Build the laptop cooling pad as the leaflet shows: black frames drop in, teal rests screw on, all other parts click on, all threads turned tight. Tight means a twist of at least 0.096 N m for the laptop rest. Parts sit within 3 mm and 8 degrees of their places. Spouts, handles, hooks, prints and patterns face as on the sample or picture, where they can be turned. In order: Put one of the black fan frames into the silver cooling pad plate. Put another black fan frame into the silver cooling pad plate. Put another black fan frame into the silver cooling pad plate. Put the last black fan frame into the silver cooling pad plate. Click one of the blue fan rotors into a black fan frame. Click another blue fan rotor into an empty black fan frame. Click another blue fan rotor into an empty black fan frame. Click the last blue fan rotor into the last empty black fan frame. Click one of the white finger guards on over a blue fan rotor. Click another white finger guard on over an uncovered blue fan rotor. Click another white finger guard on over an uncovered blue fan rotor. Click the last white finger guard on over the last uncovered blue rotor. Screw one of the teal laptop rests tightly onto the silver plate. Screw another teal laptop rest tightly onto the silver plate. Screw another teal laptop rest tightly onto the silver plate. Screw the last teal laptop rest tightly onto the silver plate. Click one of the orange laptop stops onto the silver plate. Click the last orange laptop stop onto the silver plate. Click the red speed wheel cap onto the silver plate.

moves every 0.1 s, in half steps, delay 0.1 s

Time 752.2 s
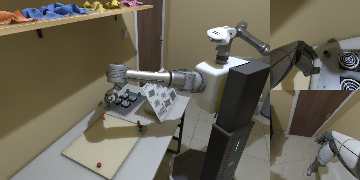C529 R697614623500600500455500589104t509490633i525612635m507613635r489613631e762614551 L446683529500600501600500509036t514476634i525423635m507423635r489457571e472589454

L532496462498434500500e496510528
L532496462498432500500e496512528
L530500464498432500500e496514526
L530500466498434498500e498510526
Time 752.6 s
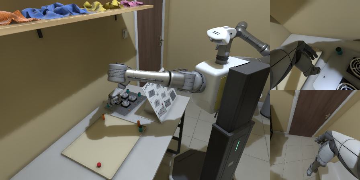C529 R697614623500600500455500589104t509490633i525612635m507613635r489613631e762614551 L453682521499600501583500555036t514476634i525424635m507423635r489456571e472590459

L530500466498434498500e498510520
L528498466498432500500
L528500466498432500500
L528500466500434498500
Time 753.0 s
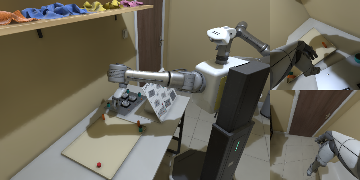C529 R697614623500600500455500589104t509490633i525612635m507613635r489613631e762615551 L460682514499600500547500588036t514476634i525424635m507423635r489456571e472592462

L526500466500434498500
L526500466498432498500
L526500468498432498500
L528500468500434500500
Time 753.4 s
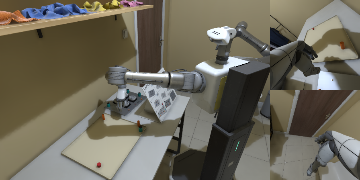C529 R697614623500600500455500589104t509490633i525612635m507613635r489613631e762615551 L465682507500600500499500600036t514476634i525424635m507423635r489456571e471594460

L528500466500434500500
L528500466500432498500
L526500466500432498500
L526500466500434498500e508488456
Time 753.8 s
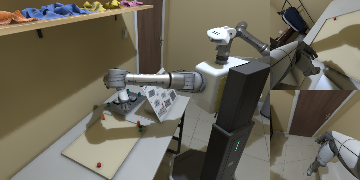C529 R697614623500600500455500589104t509490633i525612635m507613635r489613631e762615551 L471682501500600500451500587036t514476634i525424635m507423635r489456571e472595452

L528500466500434498500
L528500468500432500500
L528500466500432500500
L528500464502434498500
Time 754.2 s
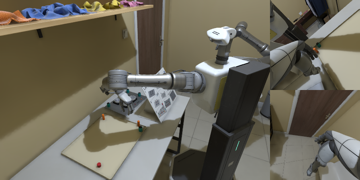C529 R697614623500600500455500589104t509490633i525612635m507613635r489613631e762615551 L477682494499600499415500553036t514476634i525424635m507423635r489456571e474592441

L528500464502434498500
L530500464500432500500
L532500464500432500500
L532502462502432498500
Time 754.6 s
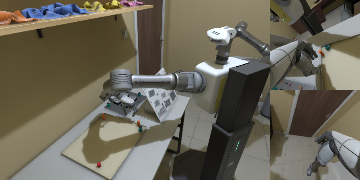C529 R697614623500600500455500589104t509490633i525612635m507613635r489613631e762614551 L483683487499600499400499506036t514476634i525424635m507423635r489456571e479587427

L532502460502434498500
L534502458500434500500
L536504456500432500500
L538508454502434500500e558462442
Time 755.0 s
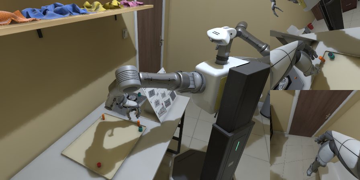C529 R697614623500600500455500589104t509490633i525612635m507613635r489613631e762614551 L491683478500600499410499457036t514476634i525424635m507423635r489456571e489579414

L536510456502440500500
L534510460502448500500
L528514464500466500500
L522518472500480500500
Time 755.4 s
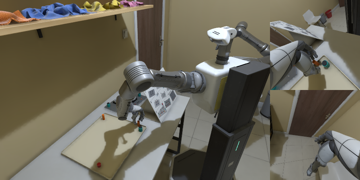C529 R697614623500600500455500589104t509490633i525612635m507613635r489613631e762614551 L498686470500600500435500424036t514476634i525424635m507423635r489456571e501571403

L514518482
L508516490
L502510496
L500506498
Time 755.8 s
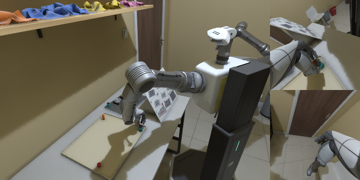C529 R697614623500600500455500589104t509490633i525612635m507613635r489613631e762614552 L501689466500600500439500421036t514476634i525424635m507423635r489456571e503571401

hold
hold
hold
L502510498
L502522496
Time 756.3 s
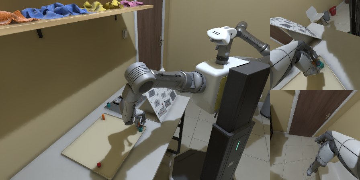C529 R697614623500600500455500589104t509490633i525612635m507613635r489613631e762614552 L501690466500600500439500421036t514476634i525424635m507423635r489456571e502572401

L502526496
L502522498
L502516498
L502510498
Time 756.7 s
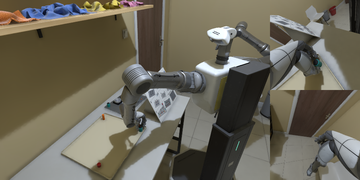C529 R697614623500600500455500589104t509490633i525612635m507613635r489613631e762614552 L501695466500600500439500421036t514476634i525424635m507423635r489456571e499574403

L502506498
hold
L500500498
hold
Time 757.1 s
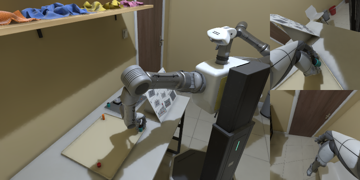C529 R697614623500600500455500589104t509490633i525612635m507613635r489613631e762614552 L501697466500600500439500421036t514476634i525424635m507423635r489456571e498575404

hold
Lt500499500i500501500m500502500
L500500498500498500500t501496500i500504500m500505500
Lt501492500i500508500m500508500
Lt502490500i500509500m500505500
Lt500497500i500504500m500505500
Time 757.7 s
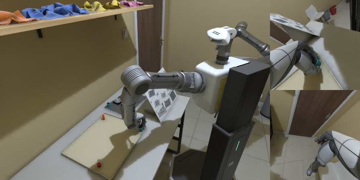C529 R697614623500600500455500589104t509490633i525612635m507613635r489613631e762614552 L501697466500600500440500420025t515470634i525429635m507429635r489456571e498575404

Lt500501500i500499500m500501500
L502498498t500496498i500502499m500504498r500500499
Lt501488496i499505498m500505497r500500497
Lt501489497m500505498
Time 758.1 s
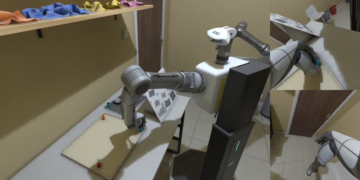C529 R697614623500600500455500589104t509490633i525612635m507613635r489613631e762614552 L501697466500600500440500420022t515469634i525431635m507431635r489456571e498575404

Lt500492498i499503499m500504499r500500497
Lt500491498i500504499r500500497
Lt500491498r500500497
Lt500491498m500505498r500500497
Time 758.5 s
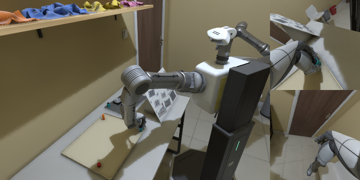C529 R697614623500600500455500589104t509490633i525612635m507613635r489613631e762614552 L501697466500600500440500420020t516468633i525432635m507431635r489456567e498575404

Lt500491498i499505499m500506498r500499497
Lt500491498r500499497
Lt500490498r500499497
Lt500490498
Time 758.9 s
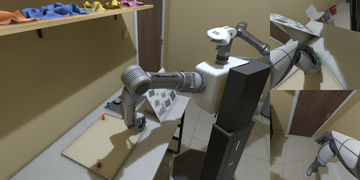C529 R697614623500600500455500589104t509490633i525612635m507613635r489613631e762614552 L501697466500600500440500420020t516468634i525432635m507431635r489455563e498575404

L500496500t500490497r500499498
L500482500t500490497
L500466500t500490497r500498499
L498448504500502500500t500490498
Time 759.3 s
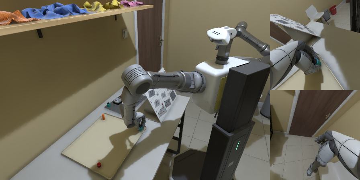C529 R697614623500600500455500589104t509490633i525612635m507613635r489613631e762614552 L501694466500600500440500420020t516468634i525432635m507431635r489454561e499574403

L492436512500506500500t500490498
L474440536500508500500t500489497i499505499
L458454562500510500500t501487497i499506499m499506498
L446474578502514498500t501486496i499507498m499507497
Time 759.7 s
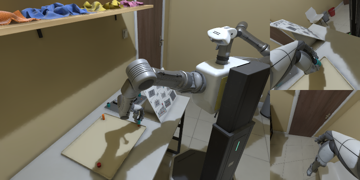C529 R697614623500600500455500589104t509490633i525612635m507613635r489613631e762614551 L497682472499600500436499423020t516468634i525432635m507431635r489453560e503569402

L442492584502516498500t501485495m499508497
L440500586500516500500t501484495i499509497m500509497
L442500586500514502500t501484495
L444500584502514502500t501484496
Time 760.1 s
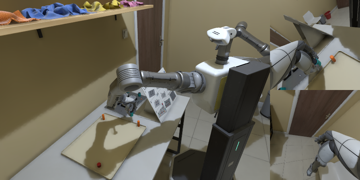C529 R697614623500600500455500589104t509490633i525612635m507613635r489613631e762614552 L484680491501600499428500431019t516467634i526432635m506431635r489453560e491576413

L444502584502514500500t501484496
L442506584500514500500t501484496
L444512582500514502500t501484495
L450520574500510502500t501484495
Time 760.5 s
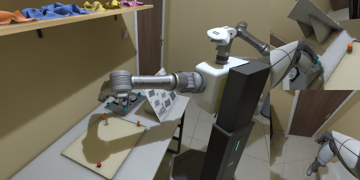C529 R697614623500600500455500589104t509490633i525612635m507613635r489613631e762614551 L471681510501600500421501439019t516467634i526433635m507432635r489453560e479589427

L460526560500508502500t501484495e474538568
L474528540t501484495e482530554
L484530524502502502500t501484495
L492526508t501484495
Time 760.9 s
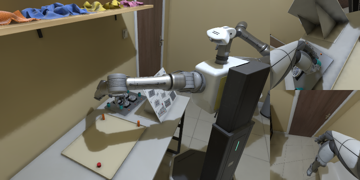C529 R697614623500600500455500589104t509490633i525612635m507613635r489613631e762614551 L463687522501600499417501444019t516467634i526433635m507432635r489453560e473598442

L498518502t501484495
L500510498500500502500t501484495
L502504498t500484495
Lt500484495
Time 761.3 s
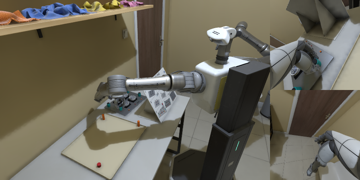C529 R697614623500600500455500589104t509490633i525612635m507613635r489613631e762614551 L462691523500600500417500444019t516467634i526433635m507431635r489453560e472601444

L502500498t500484495
Lt500484495
Lt500484495
Lt500484495
L500500500t500484495
L500502498t500484495
L502506498t500484495
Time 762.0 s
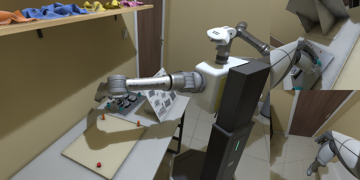C529 R697614623500600500455500589104t509490633i525612635m507613635r489613631e762614551 L463692523500600500417500444019t516467634i526433635m507432635r489453560e472601444

L502508498t500484495
L500508498t500484495
L500506498t500484495
L502506500t500484495
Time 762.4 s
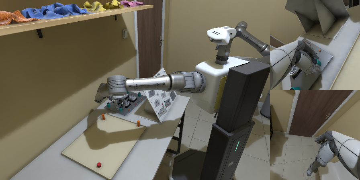C529 R697614623500600500455500589104t509490633i525612635m507613635r489613631e762614551 L463694523500600500417500444019t516467634i526433635m507431635r489453560e472602445

Lt500484495
L500502498t500484495
Lt500484495
Lt500484495
Lt500484495
Lt500484495
Lt500484495
L500502498500506500500t500484495
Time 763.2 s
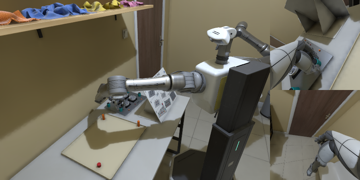C529 R697614623500600500455500589104t509490633i525612635m507613635r489613631e762614551 L463694523500600500417500444019t516467634i526433635m507432635r489453560e472603445

L500502498500532500500t500484495
L500502498500562500500t500484495
L500502498500586500500t500484495
L502502498500602500500t500484495
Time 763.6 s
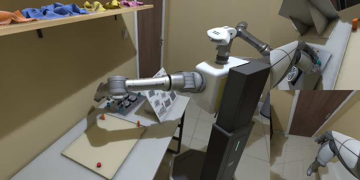C529 R697614623500600500455500589104t509490633i525612635m507613635r489613631e762614551 L463694523500600500406500465019t516467634i526433635m507432635r489453560e471605450

L502502498498608502500t500484495e498514588
L502502498498610502500t500484495
L502502498498610500500t500483495
L502502498498608500500t500483495i499507498
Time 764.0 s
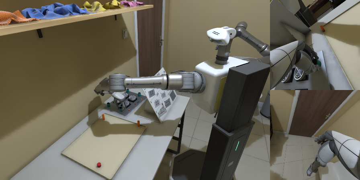C529 R697614623500600500455500589104t509490633i525612635m507613635r489613631e762615551 L463694523500600501409499541019t516468634i526434635m507432635r489453560e470608467

L502502498498610502500t500483495e506482550
L502502498498610502500t500483495m500507498
L502502496496610500500t500483495
L502502496496608500500t500483495
